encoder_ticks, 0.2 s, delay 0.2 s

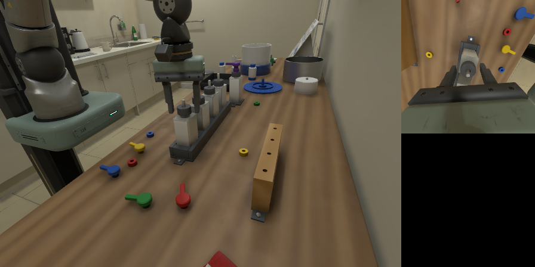R joints 14 22 19 113 -10 46 -94, 496 13 132, 0 0 -100, -97 -26 0, 56. Torso joints 492. Base. Camera 730 -422 330, -35 80 -49, 93 37 -7
2208,2304,2264,3337,1931,2570,976,56,492,0,0,2048

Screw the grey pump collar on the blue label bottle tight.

2311,2321,2390,3339,1859,2578,425,56,492,0,0,2048
